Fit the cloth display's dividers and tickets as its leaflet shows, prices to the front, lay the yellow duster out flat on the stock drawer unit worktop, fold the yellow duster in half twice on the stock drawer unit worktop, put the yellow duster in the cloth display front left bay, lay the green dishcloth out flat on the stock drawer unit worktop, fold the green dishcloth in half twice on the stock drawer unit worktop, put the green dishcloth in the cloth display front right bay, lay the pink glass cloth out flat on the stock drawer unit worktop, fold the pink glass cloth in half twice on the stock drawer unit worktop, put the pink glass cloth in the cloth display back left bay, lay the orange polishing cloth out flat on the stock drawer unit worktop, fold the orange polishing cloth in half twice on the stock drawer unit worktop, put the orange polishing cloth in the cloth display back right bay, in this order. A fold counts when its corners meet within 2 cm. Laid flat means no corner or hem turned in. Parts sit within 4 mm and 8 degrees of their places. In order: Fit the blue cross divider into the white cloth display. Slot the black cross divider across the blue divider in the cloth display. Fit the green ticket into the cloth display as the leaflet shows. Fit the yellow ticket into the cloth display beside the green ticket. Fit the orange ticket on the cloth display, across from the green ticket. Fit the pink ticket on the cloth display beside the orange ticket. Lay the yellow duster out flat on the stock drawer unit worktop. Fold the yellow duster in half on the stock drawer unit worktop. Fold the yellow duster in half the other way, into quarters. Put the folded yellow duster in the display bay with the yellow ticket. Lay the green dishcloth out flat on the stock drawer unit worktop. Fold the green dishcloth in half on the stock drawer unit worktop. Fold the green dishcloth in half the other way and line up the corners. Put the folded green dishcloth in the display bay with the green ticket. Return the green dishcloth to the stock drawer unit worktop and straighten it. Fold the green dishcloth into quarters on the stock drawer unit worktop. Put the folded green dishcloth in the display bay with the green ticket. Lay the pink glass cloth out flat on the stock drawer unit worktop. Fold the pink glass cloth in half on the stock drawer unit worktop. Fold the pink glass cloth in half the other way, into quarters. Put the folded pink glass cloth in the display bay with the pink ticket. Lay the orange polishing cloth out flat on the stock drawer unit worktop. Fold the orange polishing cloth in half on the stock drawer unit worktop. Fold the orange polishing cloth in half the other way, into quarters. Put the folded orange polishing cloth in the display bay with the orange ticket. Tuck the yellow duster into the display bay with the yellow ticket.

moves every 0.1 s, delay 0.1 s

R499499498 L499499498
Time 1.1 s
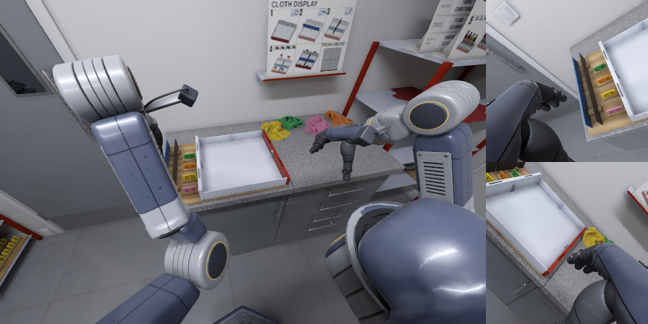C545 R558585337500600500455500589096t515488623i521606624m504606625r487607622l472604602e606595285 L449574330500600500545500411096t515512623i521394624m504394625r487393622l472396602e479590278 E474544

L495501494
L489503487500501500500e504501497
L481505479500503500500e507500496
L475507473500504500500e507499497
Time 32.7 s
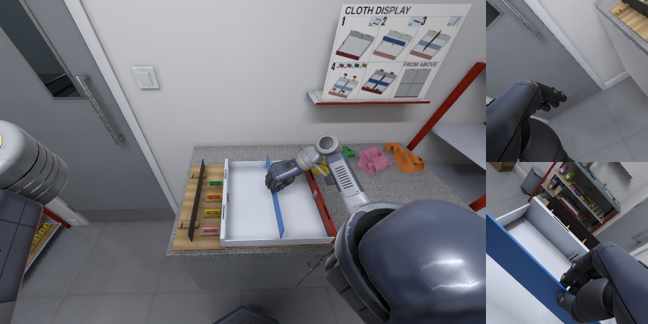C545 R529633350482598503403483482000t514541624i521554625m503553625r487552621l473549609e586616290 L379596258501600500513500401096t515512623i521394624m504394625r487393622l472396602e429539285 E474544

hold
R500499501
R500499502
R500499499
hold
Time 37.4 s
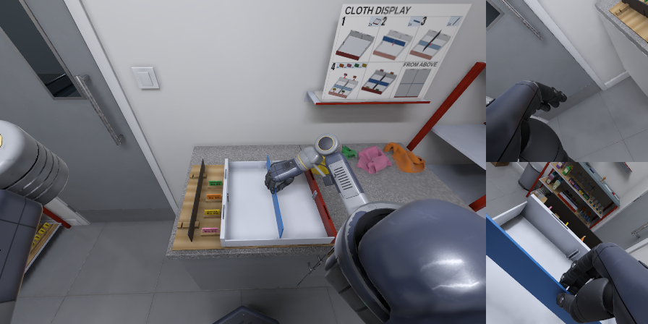C545 R529633350485599503402486485000t515541624i521554625m504553625r487552621l473549609e586617290 L379596258501600500513500401096t515512623i521394624m504394625r487393622l472396602e429539285 E474544

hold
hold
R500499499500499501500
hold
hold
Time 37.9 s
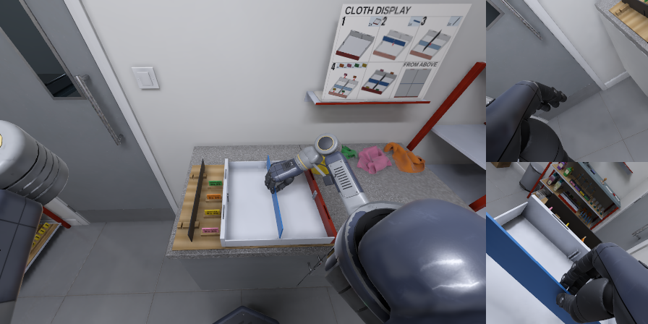C545 R529633350484599503402485484000t515541624i520554625m504553625r487552621l473549609e586617290 L379596258501600500513500401096t515512623i521394624m504394625r487393622l472396602e429539285 E474544

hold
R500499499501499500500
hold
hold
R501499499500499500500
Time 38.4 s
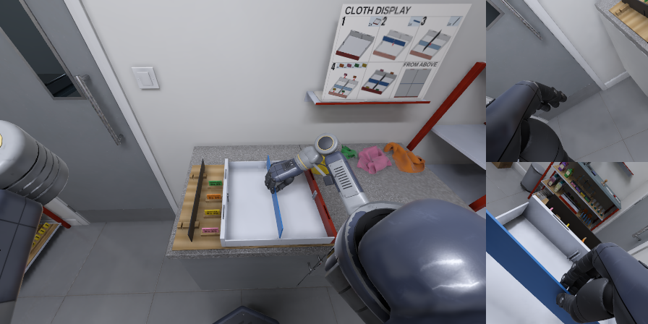C545 R529633350484599503403485483000t515541624i520554625m504553625r487552621l473549609e586617291 L379596258501600500513500401096t515512623i521394624m504394625r487393622l472396602e429539285 E474544

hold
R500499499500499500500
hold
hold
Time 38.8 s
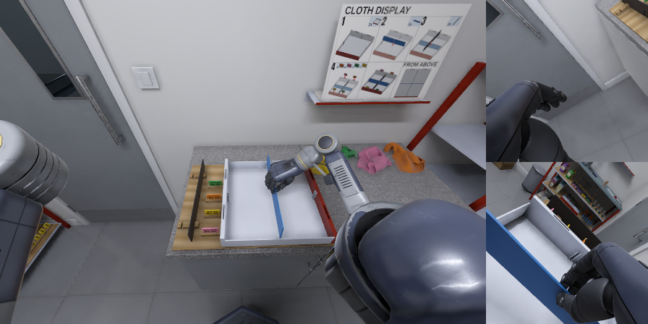C545 R529633350484599503403485482000t515541624i520554625m504552625r487552621l473549609e586616291 L379596258501600500513500401096t515512623i521394624m504394625r487393622l472396602e429539285 E474544

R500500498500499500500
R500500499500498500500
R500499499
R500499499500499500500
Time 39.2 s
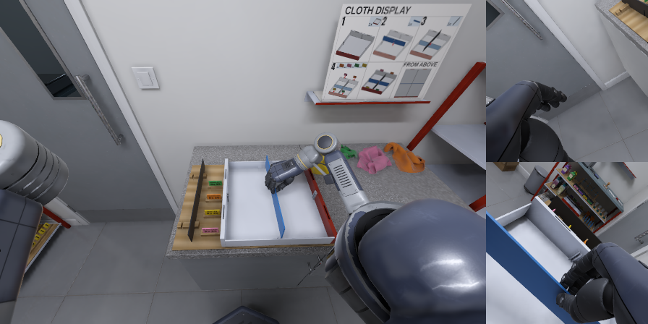C545 R529633350484599502403485480000t515541624i520554625m504552625r487552621l473549609e586616291 L379596258501600500513500401096t515512623i521394624m504394625r487393622l472396602e429539285 E474544

R500499499501498500500
hold
R500499499500498500500r500499500
hold
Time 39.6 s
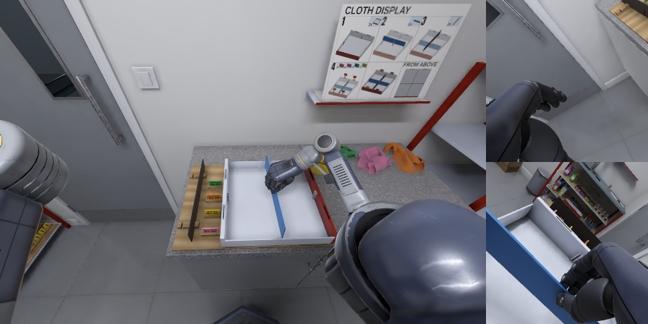C545 R529633350484599502404485478000t515541624i520554625m504553625r487552621l473549609e586616292 L379596258501600500513500401096t515512623i521394624m504394625r487393622l472396602e429539285 E474544

hold
hold
R503498498500498499500
R507499498501497499500
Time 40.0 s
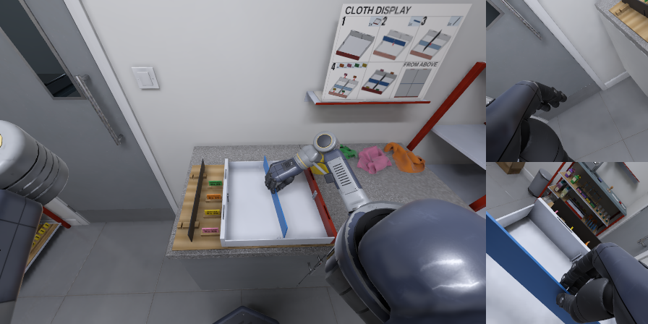C545 R530633350484599502404485477000t515541624i520554625m504553625r487552621l473549609e586615292 L379596258501600500513500401096t515512623i521394624m504394625r487393622l472396602e429539285 E474544

R512499499501496500500
R514499500500494500500t504531484r501497499
R514500500500494500500e508491505
R513500500501495500500e510489503
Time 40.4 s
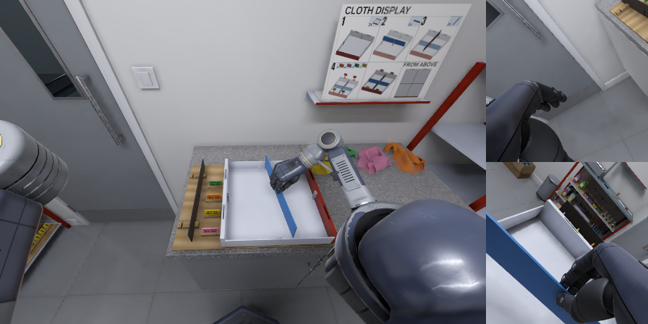C545 R535633350484599501406486469000t514541624i520554625m504553625r488552621l473549609e589613294 L379596258501600500513500401096t515512623i521394624m504394625r487393622l472396602e429539285 E474544

R510499500501496499500e509490503
R507499500500497499500e507491503
Re504494502
R501499499
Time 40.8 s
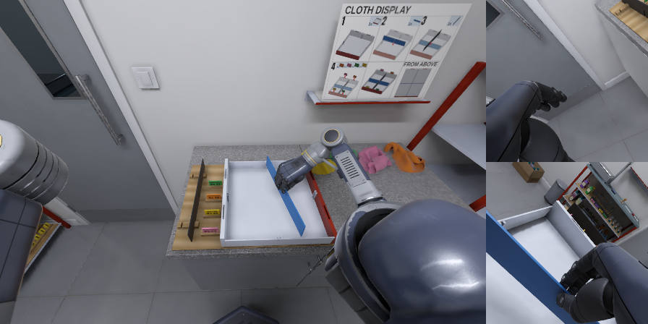C545 R539634351485599501407486465000t514541624i520554625m504553625r488552621l473549609e592609294 L379596258501600500513500401096t515512623i521394624m504394625r487393622l472396602e429539285 E474544

hold
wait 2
R498499499
R497499499
hold
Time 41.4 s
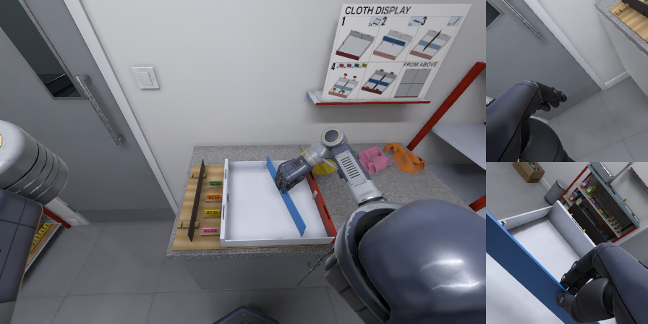C545 R538634351485599501407486465000t514541624i520554625m504553625r488552621l473549609e592609295 L379596258501600500513500401096t515512623i521394624m504394625r487393622l472396602e429539285 E474544

hold
R500499500
R500499501
R500499501
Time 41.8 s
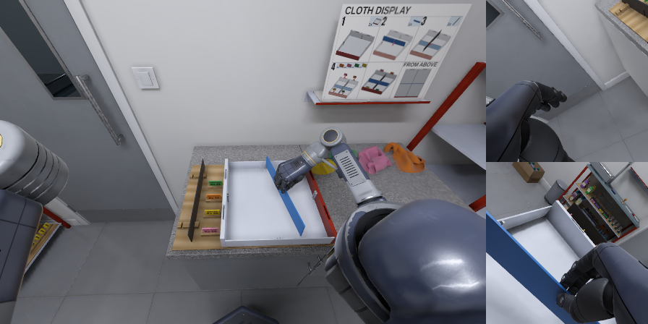C545 R538634351485599501407486465000t514541624i520554625m504553625r488552621l473549609e592609295 L379596258501600500513500401096t515512623i521394624m504394625r487393622l472396602e429539285 E474544

R500499501
R500499502
R500499499
hold
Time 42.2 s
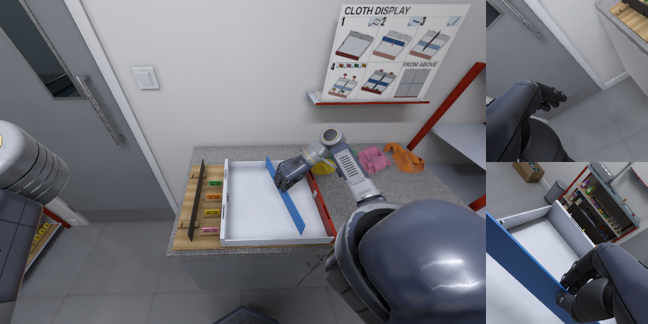C545 R538634352485599501407486465000t514541624i520554625m504553625r488552621l473549609e591609296 L379596258501600500513500401096t515512623i521394624m504394625r487393622l472396602e429539285 E474544

hold
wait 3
R499499499
R499499499500501500500
R500499499501502500500
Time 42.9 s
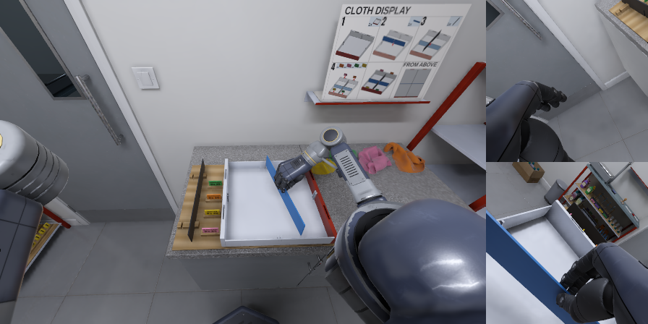C545 R538634351485599501407486465000t514541624i520554625m504553625r488552621l473549609e591609295 L379596258501600500513500401096t515512623i521394624m504394625r487393622l472396602e429539285 E474544

R500499500501503500500
hold
R500500500500502500500
R500500500500502500500
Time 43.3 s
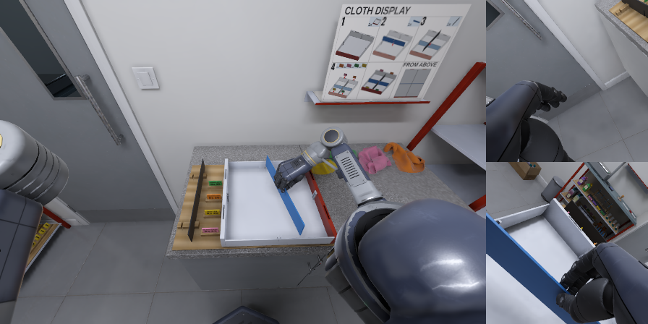C545 R538633352485599502406487468000t514540624i520554625m504553625r488552622l473549609e591610294 L379596258501600500513500401096t515512623i521394624m504394625r487393622l472396602e429539285 E474544

R500500500500502500500
hold
R500499500
hold
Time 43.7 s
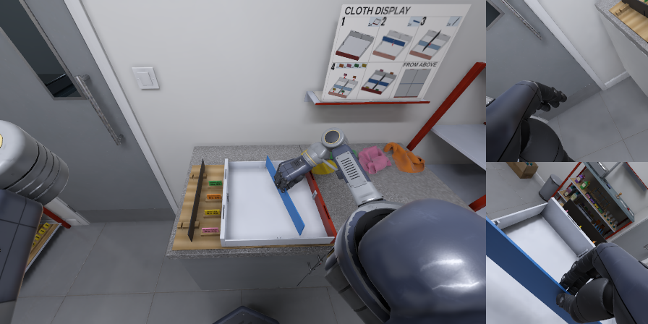C545 R538634352485599502406486470000t514540624i520553625m504553625r488552622l473549609e591610294 L379596258501600500513500401096t515512623i521394624m504394625r487393622l472396602e429539285 E474544

hold
R500500500500501500500
hold
R500499499501501500500
hold
R500500499500501500500
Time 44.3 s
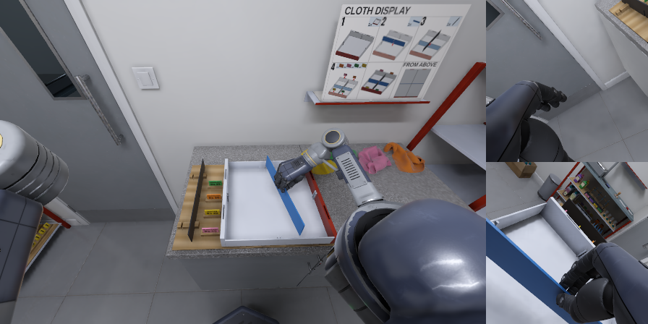C545 R538634351485599502405486471000t514540624i520553625m504553625r488552622l473549609e591610293 L379596258501600500513500401096t515512623i521394624m504394625r487393622l472396602e429539285 E474544

R500500499500502500500
hold
R500499499
hold
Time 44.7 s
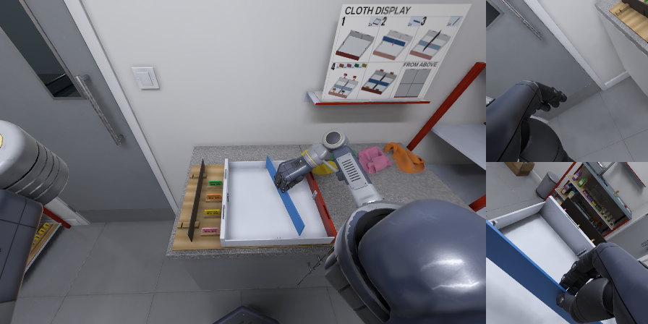C545 R538634351485599502405486472000t514540624i520553625m504553625r488552622l473549609e591611293 L379596258501600500513500401096t515512623i521394624m504394625r487393622l472396602e429539285 E474544

hold
R500499499500500499500
R499499498500500498500
R499498498500500498500
R499498498500501498500
R499498498
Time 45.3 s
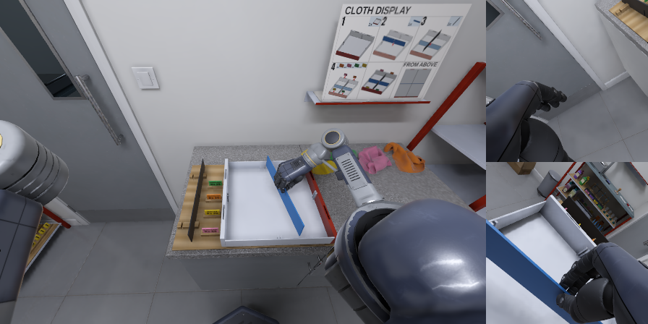C545 R538633351487599502405488472000t514540624i520553625m504553625r488552622l473549609e591610293 L379596258501600500513500401096t515512623i521394624m504394625r487393622l472396602e429539285 E474544

R499499498500500499500
hold
hold
hold
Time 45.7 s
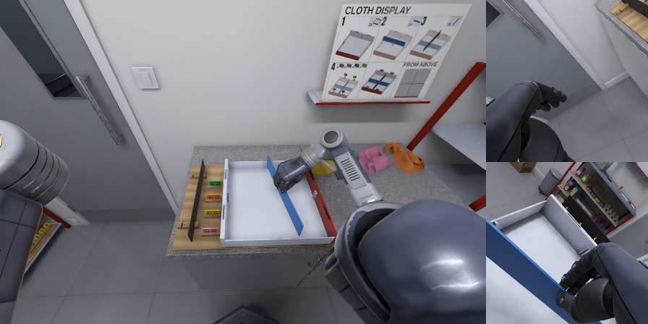C545 R538633351489599502404490473000t514540624i520553625m504553625r488552622l473549609e591610293 L379596258501600500513500401096t515512623i521394624m504394625r487393622l472396602e429539285 E474544

R500499498
R499499497
R498499498
R497499499
hold
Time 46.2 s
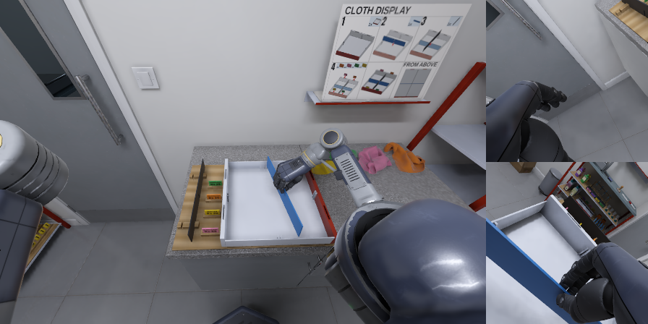C545 R537633351489599502404490473000t514540624i520553625m504553625r488552622l473549609e591610293 L379596258501600500513500401096t515512623i521394624m504394625r487393622l472396602e429539285 E474544

Rt506531484
hold
hold
R499498498
hold
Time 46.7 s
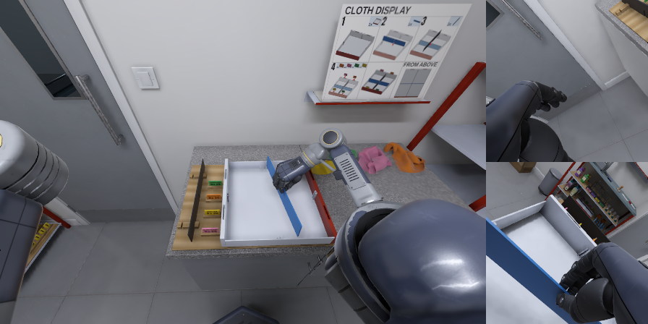C545 R537633351489599502404490473000t514540624i520553625m504552625r488552622l473549609e591611293 L379596258501600500513500401096t515512623i521394624m504394625r487393622l472396602e429539285 E474544

R499499499
hold
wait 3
R499499498
hold
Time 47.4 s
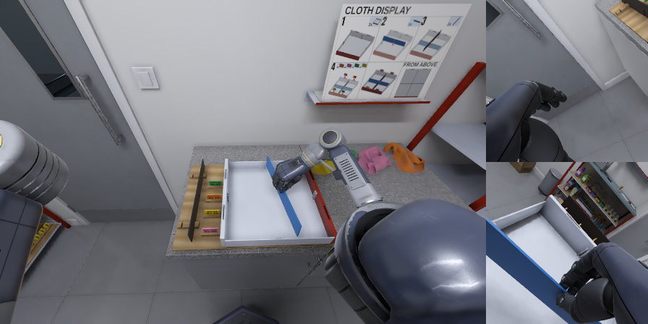C545 R537633350489599502404490473000t514540624i520553625m504552625r488552622l473549609e591611293 L379596258501600500513500401096t515512623i521394624m504394625r487393622l472396602e429539285 E474544

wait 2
R500499499
R500499500
R500499501
R500499502
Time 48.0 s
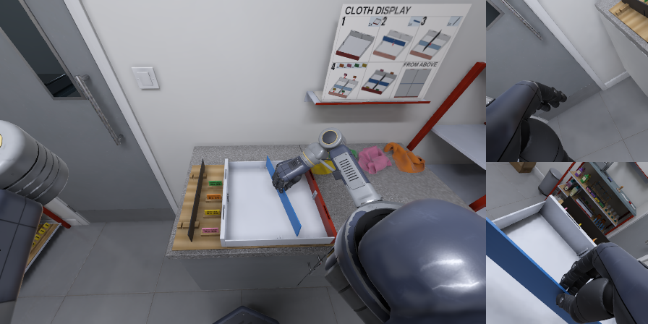C545 R536633351489599502404490473000t514540624i520553625m504552625r488552622l473549609e591611293 L379596258501600500513500401096t515512623i521394624m504394625r487393622l472396602e429539285 E474544

hold
R500499501
hold
hold
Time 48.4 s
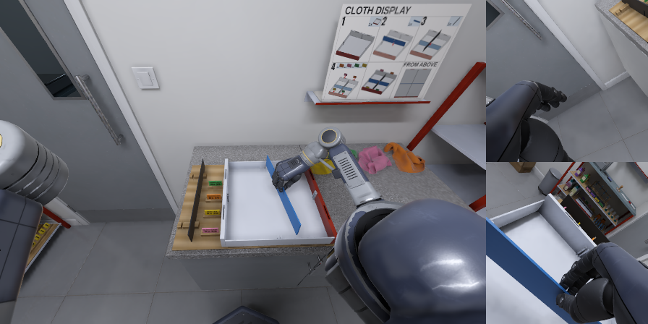C545 R536633352488599502404489473000t514540624i520553625m504552625r488552622l473549609e591610294 L379596258501600500513500401096t515512623i521394624m504394625r487393622l472396602e429539285 E474544

hold
R497499499501501499500
R495499498501503500500
R494499497500504500500
R493499497501504500500
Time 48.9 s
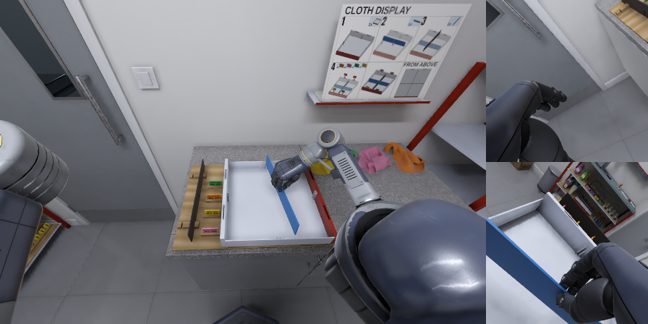C545 R535633352489599503404490476000t514540624i520553625m504552625r488552622l473549609e590611293 L379596258501600500513500401096t515512623i521394624m504394625r487393622l472396602e429539285 E474544

R491500498501505500500
R491501498501505500500
R491501497502505500500
R492501497502504500500
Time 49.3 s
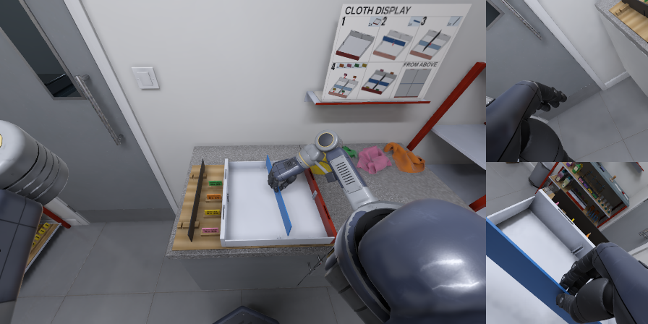C545 R532634351489599505402490482000t514540624i520553625m504552625r488552622l473549609e589614291 L379596258501600500513500401096t515512623i521394624m504394625r487393622l472396602e429539285 E474544

R494501498501503500500
R496501498501503500500
hold
hold
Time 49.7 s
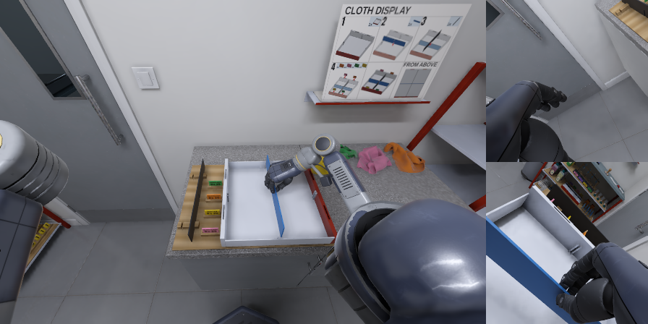C545 R529635351490599507401491487000t514540624i520553625m504552625r488552622l473549609e588615290 L379596258501600500513500401096t515512623i521394624m504394625r487393622l472396602e429539285 E474544

R500499499
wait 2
R500500498
R500501498501500500500e502499499
R500501498502500500500
R500501498i499477488r500496498
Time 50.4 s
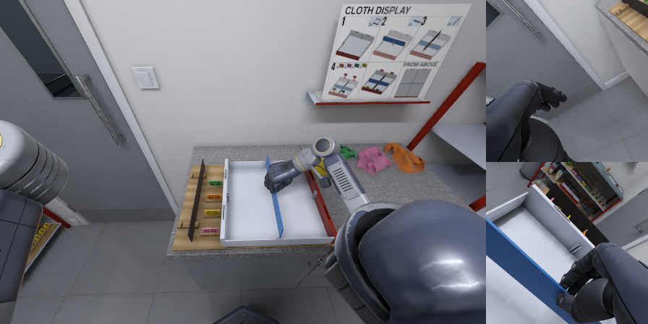C545 R529635351490599508401491487000t514540624i520553625m504552625r488552622l473549609e589615289 L379596258501600500513500401096t515512623i521394624m504394625r487393622l472396602e429539285 E474544

R500501498501500500500
R500502498502500500500
R500502498
R500501498501500500500
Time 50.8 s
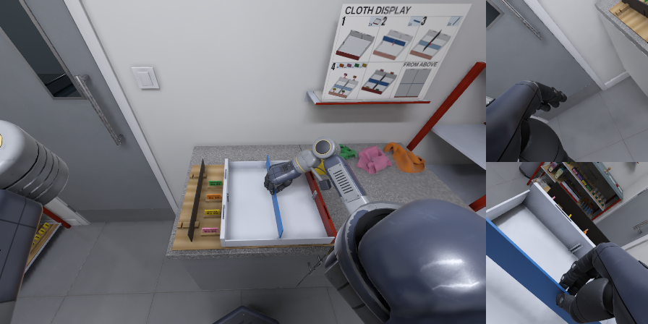C545 R529636350490599510401491487000t515540624i521553625m504552625r487551621l473549609e588616288 L379596258501600500513500401096t515512623i521394624m504394625r487393622l472396602e429539285 E474544

R500500498501500500500
hold
hold
R499500499
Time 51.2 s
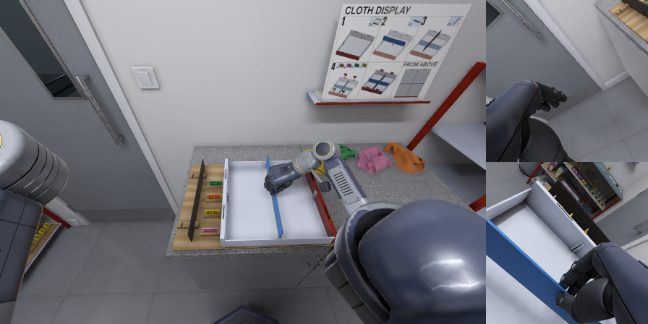C545 R529637350490599511401491487000t515540624i521553625m504552625r487551621l473549609e588617287 L379596258501600500513500401096t515512623i521394624m504394625r487393622l472396602e429539285 E474544

R499501499
R499503498501500499500
R500505498
R500505498501500499500
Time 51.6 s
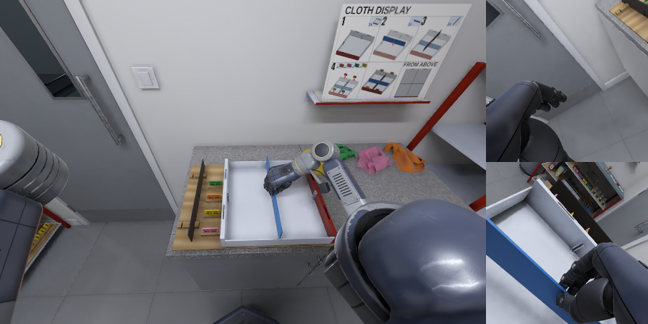C545 R529638350490599512401492487000t515540624i521553625m504552625r487551621l473549609e588617287 L379596258501600500513500401096t515512623i521394624m504394625r487393622l472396602e429539285 E474544

R500505497501500499500
R500505497
R500506497
R500498498
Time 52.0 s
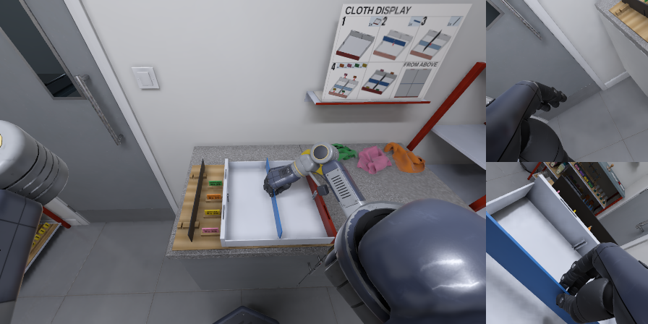C545 R529640351491599513401493487000t514540624i521553625m504552625r487551621l473549609e587618285 L379596258501600500513500401096t515512623i521394624m504394625r487393622l472396602e429539285 E474544

hold
hold
hold
hold
hold
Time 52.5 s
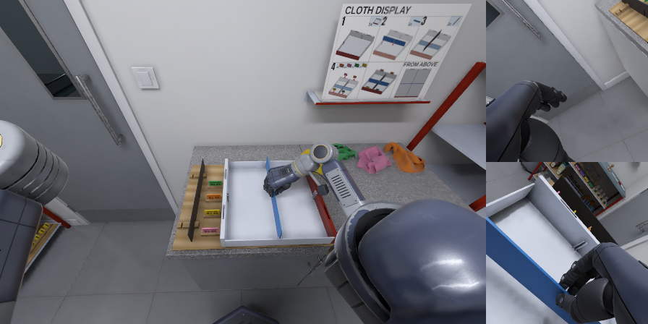C545 R529639350491599513401493486000t515540624i521553625m504552625r487551621l473549609e587618286 L379596258501600500513500401096t515512623i521394624m504394625r487393622l472396602e429539285 E474544

R500500499
R500501498
R500502498
R500502498
R500502498
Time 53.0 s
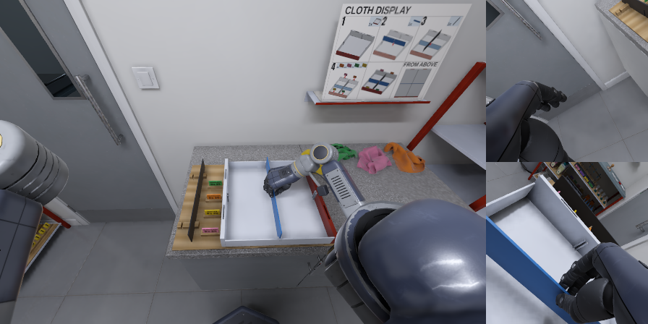C545 R529640350491599513401493487000t515540624i521553625m504552625r487551621l473549609e587618285 L379596258501600500513500401096t515512623i521394624m504394625r487393622l472396602e429539285 E474544

R500503498
R500503498
R500503497
R500504498
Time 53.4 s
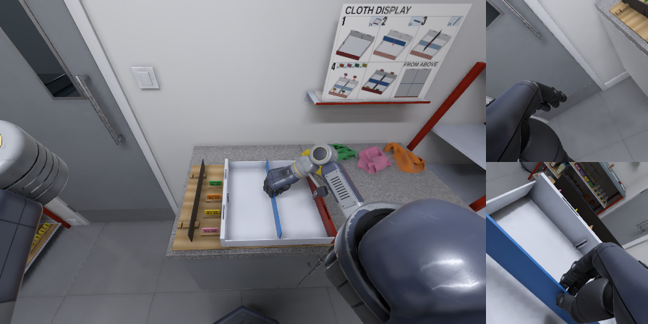C545 R529641350491599513401493487000t514540624i521553625m504552625r487551621l473549609e586619285 L379596258501600500513500401096t515512623i521394624m504394625r487393622l472396602e429539285 E474544

R500505498
R500505498
R500504498
R500503498
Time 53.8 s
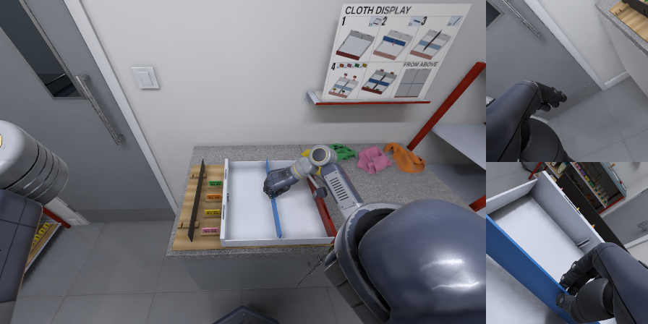C545 R529643350491599513401493486000t515540624i521553625m504552625r487551621l473549609e586619284 L379596258501600500513500401096t515512623i521394624m504394625r487393622l472396602e429539285 E474544

R500503498
R500503499
R500503499
R500504499
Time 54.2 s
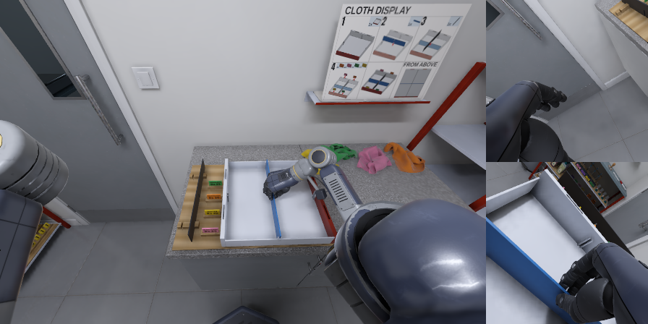C545 R529644350491599513401493487000t515540624i521553625m504552625r487551621l473549609e586620284 L379596258501600500513500401096t515512623i521394624m504394625r487393622l472396602e429539285 E474544

R500505499
R501506499
R501506499
R500500500500500500500
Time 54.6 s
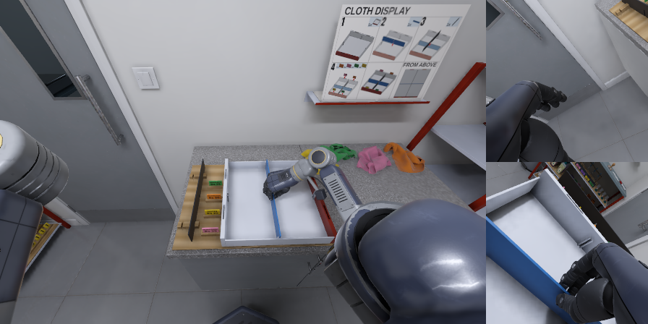C545 R529644351491599514401493487000t514540624i521553625m504552625r487551621l473549609e585620284 L379596258501600500513500401096t515512623i521394624m504394625r487393622l472396602e429539286 E474544

hold
hold
R501500499
hold
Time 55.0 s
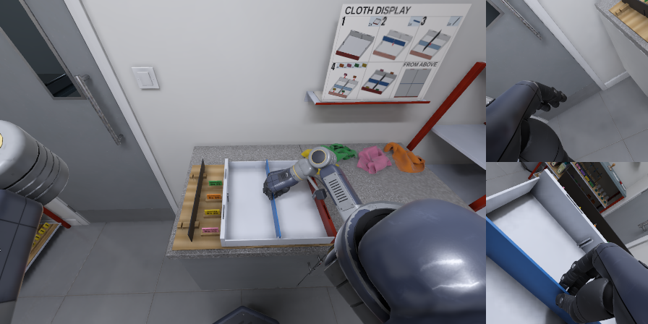C545 R529644350491599513401493486000t515540624i521553625m504552625r487551621l473549609e585620284 L379596258501600500513500401096t515512623i521394624m504394625r487393622l472396602e429539285 E474544

hold
R500501499
R500502499
R500503499
R500504499
R500505499
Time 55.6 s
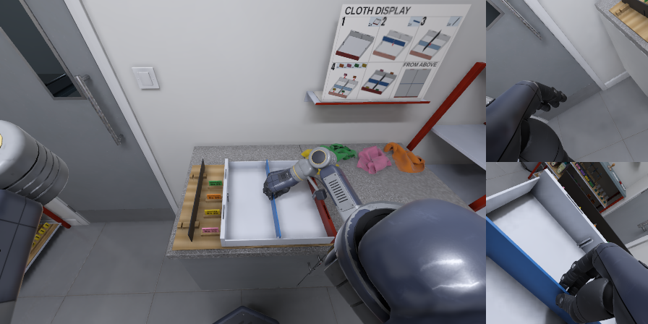C545 R529644350491599514401493487000t515540624i521553625m504552625r487551621l473549609e585620284 L379596258501600500513500401096t515512623i521394624m504394625r487393622l472396602e429539285 E474544

hold
R501505499499500499500
hold
hold
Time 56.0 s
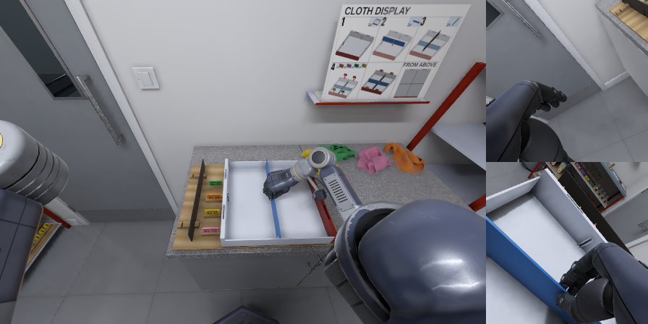C545 R529644350491599514401493487000t515540624i521553625m504552625r487551621l473549609e585620284 L379596259501600500513500401096t515512623i521394624m504394625r487393622l472396602e429539285 E474544

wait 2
R500504499
R500503499
R501501499
R501500499
R500499499
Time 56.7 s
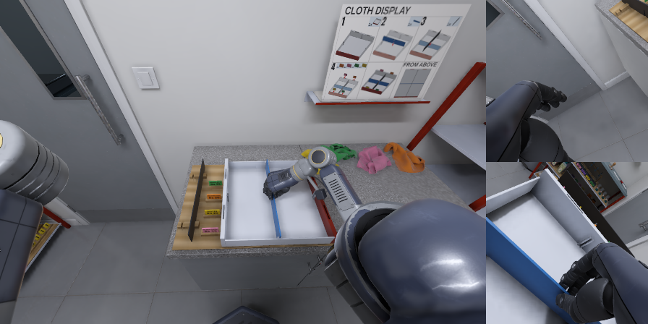C545 R529644350492599513401493487000t515540624i521553625m504552625r487551621l473549609e585620284 L379596258501600500513500401096t515512623i521394624m504394625r487393622l472396602e429539285 E474544

R500498499t504532483i498477487m501492495r501497499
hold
R500498499
R500498499
hold
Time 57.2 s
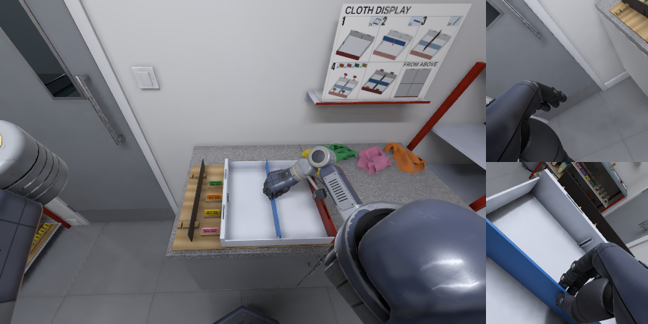C545 R529644350492599513401493487000t515540624i521553625m504552625r488551621l473549609e585620284 L379596258501600500513500401096t515512623i521394624m504394625r487393622l472396602e429539285 E474544

hold
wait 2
R500500499
R500501499
R500502499
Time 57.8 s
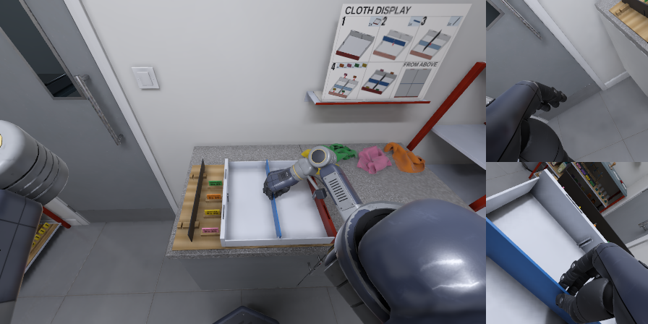C545 R529644350492599513401493487000t515540624i521553625m504552625r488551621l473549609e585620284 L379596258501600500513500401096t515512623i521394624m504394625r487393622l472396602e429539285 E474544

hold
R500501499i498476487m501493496
hold
hold
R500499499i499477487m500494497
